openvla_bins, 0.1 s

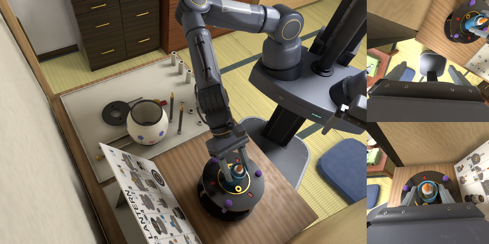R 156 143 755, 34 91 23, -84 41 -36, 56. L 409 48 642, -7 58 81, -83 -48 28, 110. Base. Camera 861, 7 -58 -81

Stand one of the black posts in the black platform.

128 120 119 132 127 131 131 128 128 128 128 128 128 255 128 128 128
